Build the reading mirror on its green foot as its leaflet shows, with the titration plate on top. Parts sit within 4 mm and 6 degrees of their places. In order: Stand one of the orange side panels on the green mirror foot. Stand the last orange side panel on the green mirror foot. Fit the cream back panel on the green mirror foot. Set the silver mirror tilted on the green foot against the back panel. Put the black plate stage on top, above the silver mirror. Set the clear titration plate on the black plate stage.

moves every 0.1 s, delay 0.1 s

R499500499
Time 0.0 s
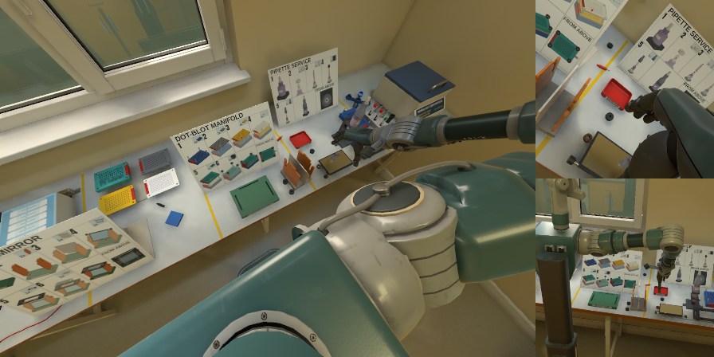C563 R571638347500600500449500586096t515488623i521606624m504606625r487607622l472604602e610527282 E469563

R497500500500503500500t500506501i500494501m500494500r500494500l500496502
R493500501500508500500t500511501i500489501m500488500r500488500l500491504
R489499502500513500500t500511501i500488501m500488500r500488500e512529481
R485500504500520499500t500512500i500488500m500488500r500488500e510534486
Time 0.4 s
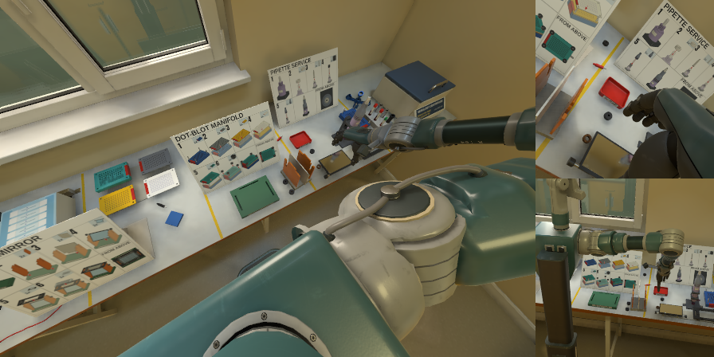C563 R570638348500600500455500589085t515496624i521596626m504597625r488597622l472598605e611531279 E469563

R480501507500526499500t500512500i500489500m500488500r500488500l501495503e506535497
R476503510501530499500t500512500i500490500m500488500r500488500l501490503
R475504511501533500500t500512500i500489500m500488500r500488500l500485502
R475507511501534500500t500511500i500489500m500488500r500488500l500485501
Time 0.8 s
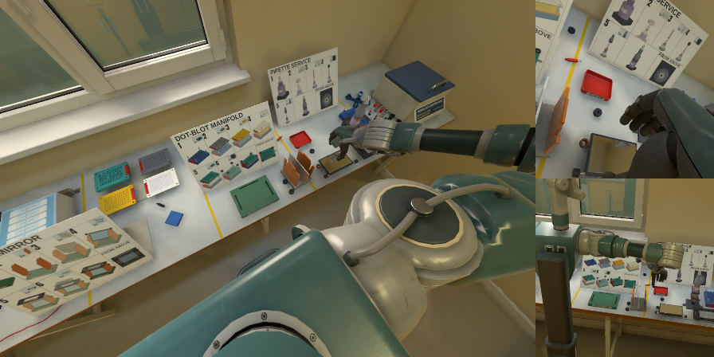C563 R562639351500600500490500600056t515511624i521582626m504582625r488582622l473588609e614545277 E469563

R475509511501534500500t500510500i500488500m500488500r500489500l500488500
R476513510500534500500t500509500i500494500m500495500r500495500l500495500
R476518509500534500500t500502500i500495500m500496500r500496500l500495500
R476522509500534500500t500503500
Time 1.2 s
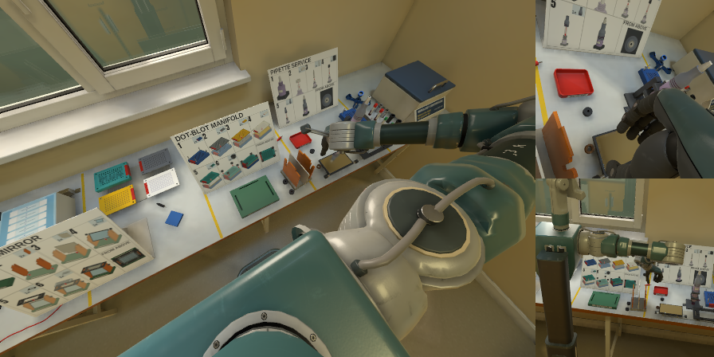C563 R551645356499600500543500590032t515523625i521570626m504570625r488571622l472574609e604553302 E469563

R476525509500533499500t500502499i500496499e453513559
R480522507500528499500t500501500i500499500e458510546
R485517504501521500500t500501500i500501500
R491509501501512500500
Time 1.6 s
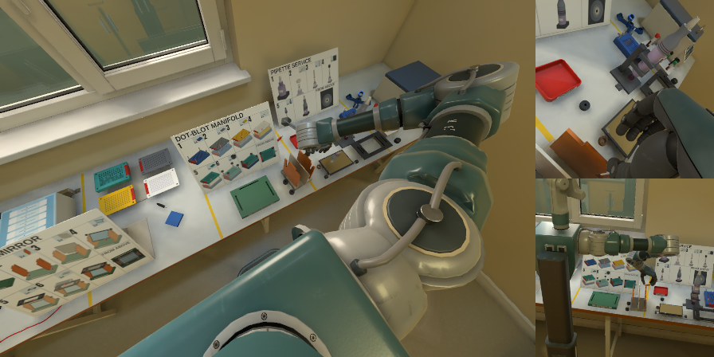C563 R544654359500600500572500569028t515524624i521567625m504569625r488569622l472571609e591557319 E469563

R497504499500505500500
hold
hold
hold
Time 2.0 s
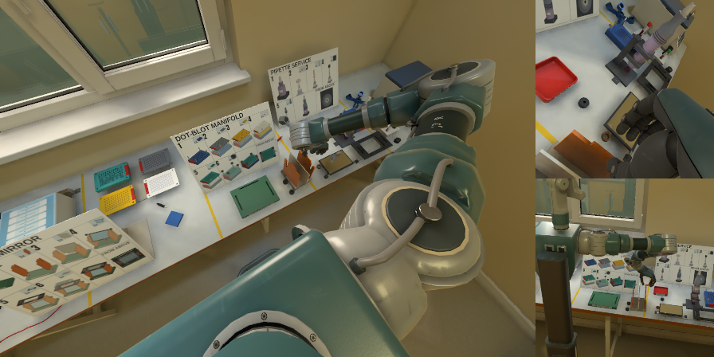C563 R543656359500600500577500564028t515525624i521569625m504569625r488569622l472571609e586559323 E469563

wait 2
R499499498
R499498497
hold
R499499498
hold
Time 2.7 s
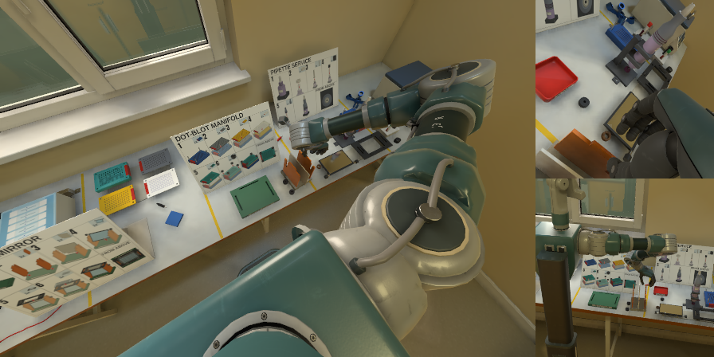C563 R543655359500600500577500564028t515525624i521569625m504569625r488569622l472571609e586559323 E469563

hold
E504500
E524498
E555495
E588492
E609490
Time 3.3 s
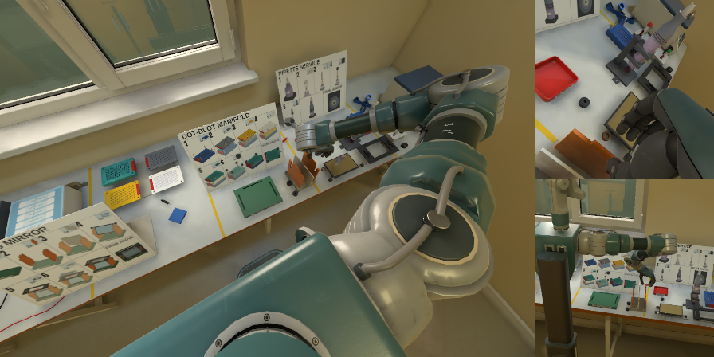C563 R552655355500600500582500558028t515525624i521569625m504569625r488569622l472571609e592559316 E473563

E611490
E592491
E559494
hold
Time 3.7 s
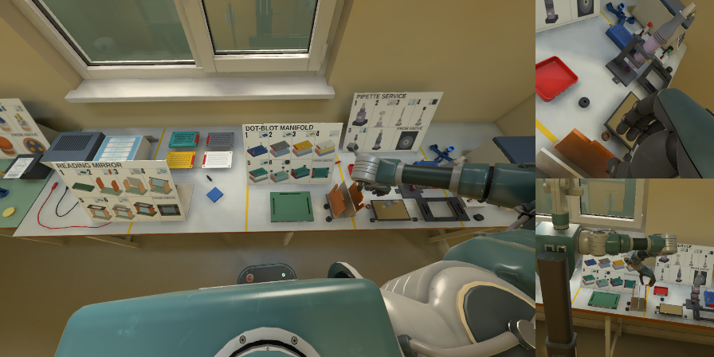C560 R600656317500600500599500515028t515525624i521569625m504569625r488569622l472571609e618559264 E500560

hold
hold
hold
hold
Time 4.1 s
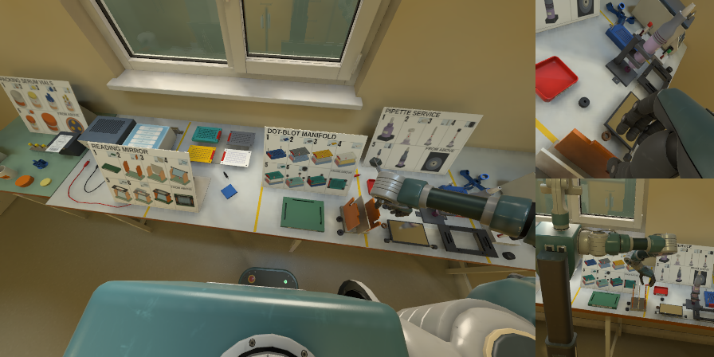C560 R605656310500600500600500508028t515525624i521569625m504569625r488569622l472571609e620560256 E504560

hold
R500508500
R501516500499501501500
R501520500
R500519500t500503500i500497500m500497500r500497500l500497500
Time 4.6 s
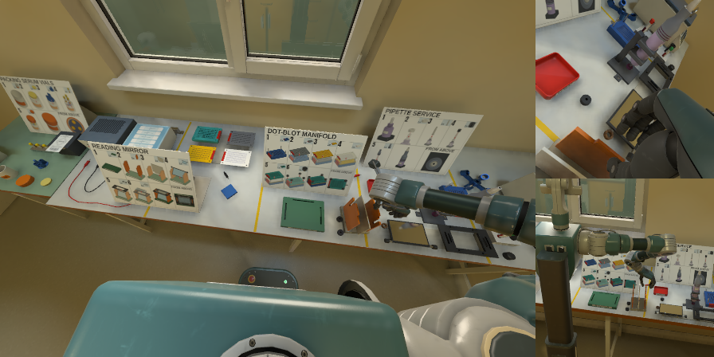C560 R606660311499600499600501507028t515525624i521569625m504569625r488569622l472571609e619561258 E504560

R499519499t500505500i500495500m500495500r500495500l500495500
R498518499i500495500m500495500r500495500l500495500
R498516499500500500500t500504500i500494500m500495500r500495500l500495500
R499514499t500504500i500494500m500495500r500495500l500495500
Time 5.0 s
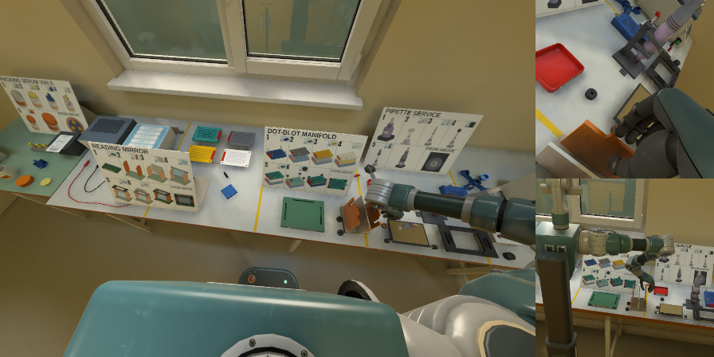C560 R606668311499600499600501507019t515530624i521564626m504563625r488564622l472566609e618564261 E504560

R499509499t500504500i500494500m500495500r500495500l500495500
Rt500504500i500494500m500494500r500494500l500495500
Rt500504500i500494500m500494500r500494500l500495500
Rt500504500i500494500m500494500r500494500l501495500
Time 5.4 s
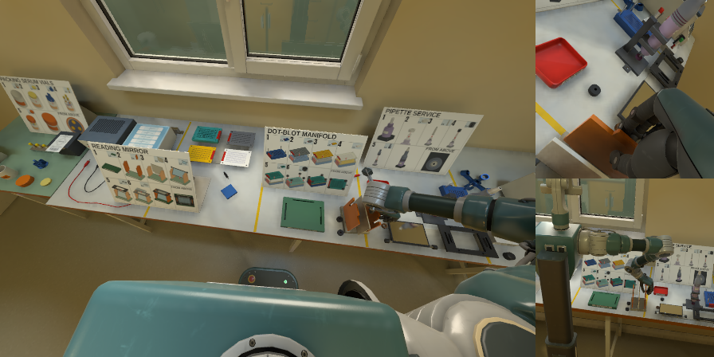C560 R606672310499600498600501507007t515534624i521556626m504557626r488557622l472560609e617566263 E504560

Rm500495500r500495500l501494500
Rt500505498i500496498m500500499r500495500l500493500
R499498499t501510496i499495497m500500498
R499489499t501514495i499493497m500499498
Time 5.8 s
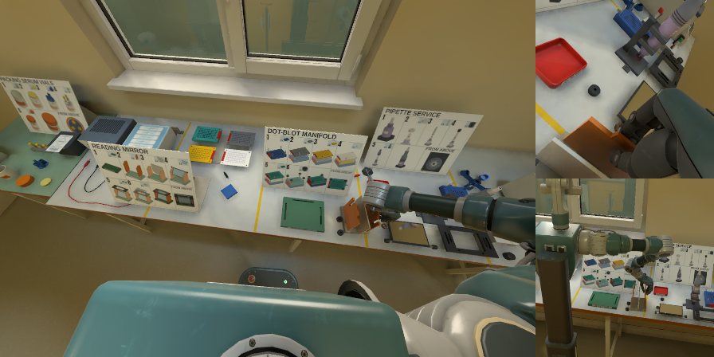C560 R606672310499600498600501507003t515536624i521554626m504553625r487550622l472551609e617566263 E504560

R499478500r500497499
R499468500t501512496i500492497m500497499
R500461499r501496498e508483482
R500450499i499491496e508480479
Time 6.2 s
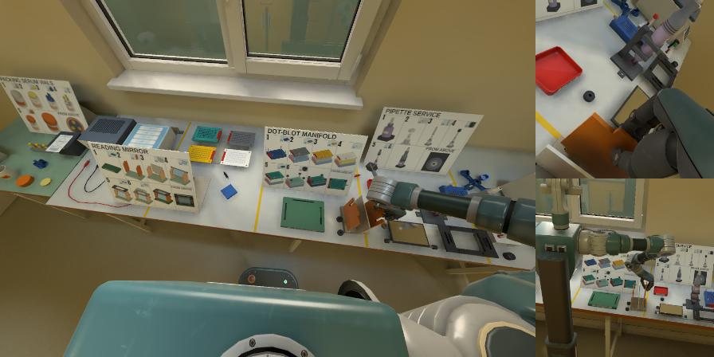C560 R606662311499600499600501507001t516537624i521554626m504553624r487549622l472550609e618563260 E504560

R498441499500501500500
R494437499500506500500m500499499r500498499
R488441499499512500500
R478460501499522500500
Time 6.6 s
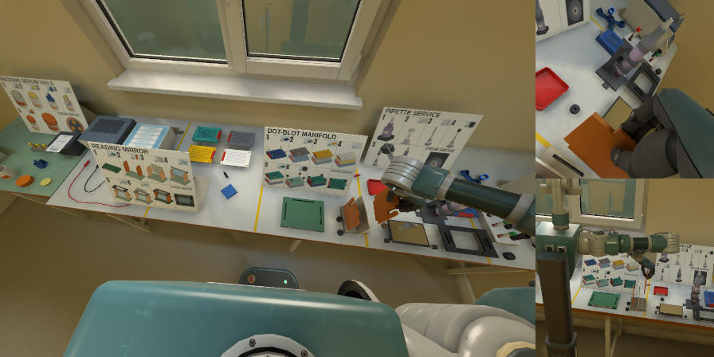C560 R604636311499600499600501499001t516537624i520554626m504552624r487548622l472550609e622554251 E504560

R469480502499530501500
R465494503499534501500
R465499502499535501500
R465501501499536500500e485502537
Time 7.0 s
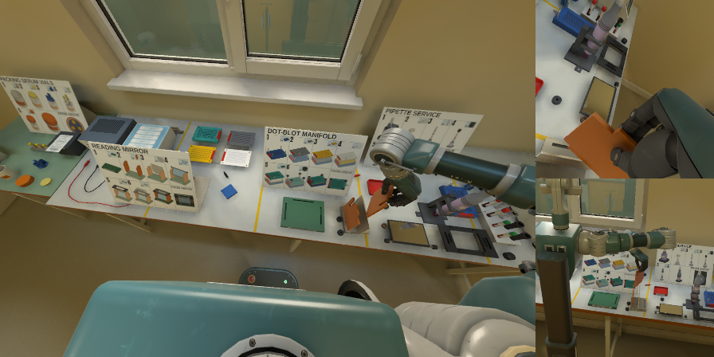C560 R592631312497600498590502456001t516537624i520554626m504552624r487548622l472550609e617555265 E504560

R466500500500536500500
R466500500500536501500t499511496i500491497
R466500500499535501500
R466500501499535501500
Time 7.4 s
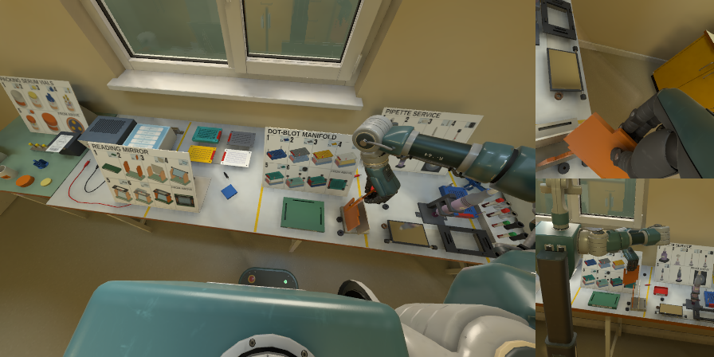C560 R579632312496600499558502418002t516537624i521554626m504552624r487549622l472550609e612557276 E504560

R466500501500535501500
R466500501500535501500
R466500501500535501500
R466500501500535501500e498503503
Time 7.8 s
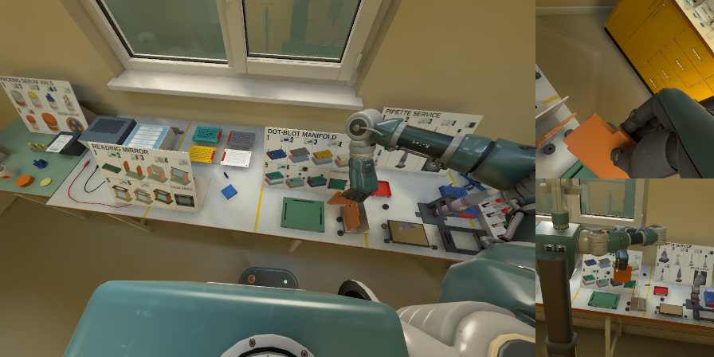C560 R567632313496600500518501402002t515537624i521554626m504552624r487549622l472550609e610560279 E504560

R466500500501535501500e500502500
R466500500501535501500e502502497
R466500500502536502500
R466500501502536502500
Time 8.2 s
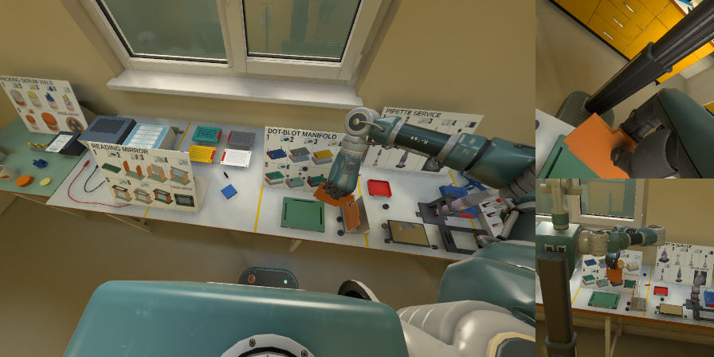C560 R553631314496600503469501405002t515537624i521554626m504552624r487549622l472550609e609560280 E504560

R466500501501535501500
R466500501501535501500
R466500500502535501500
R466500500502535501500
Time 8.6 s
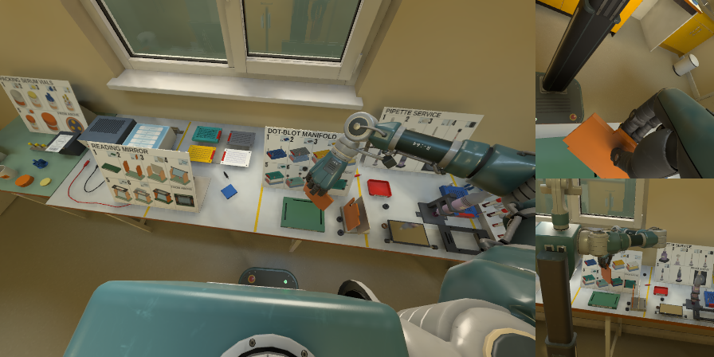C560 R540631315497600505427501431002t515537624i521554626m504552624r487549622l472550609e610562278 E504560

R466503501502535501500
R466511501502536501500
R467520501502535501500
R472533500502529501500e495510505
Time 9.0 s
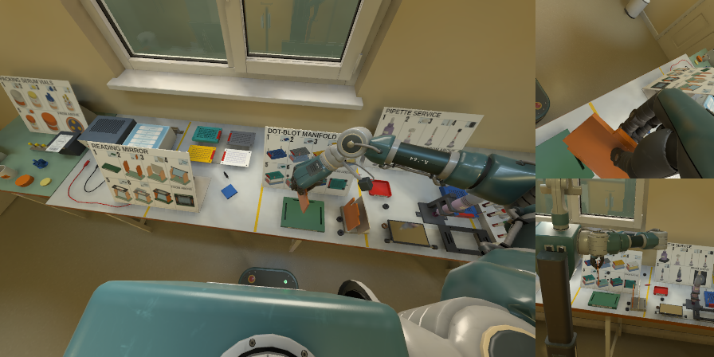C560 R525635316500600507402502480002t515537624i521554626m504552624r487549622l472550609e611564276 E504560

R478543500502521501500
R487550500502512501500
R493550499501506500500
R498541499
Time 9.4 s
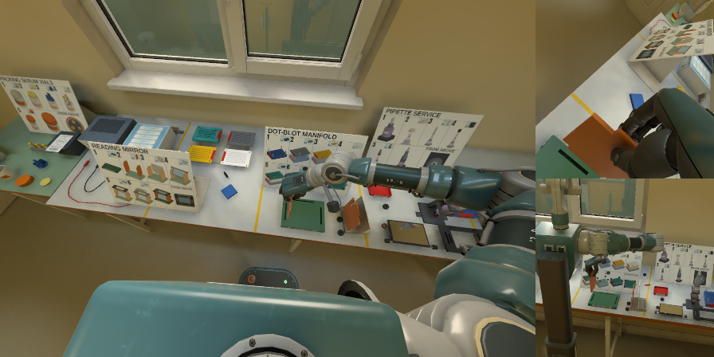C560 R520652317501600508400501501002t515537624i521554626m504552624r487549622l472550609e608570279 E504560

R498528498501500500500
R499514499
R499505499
R499500499
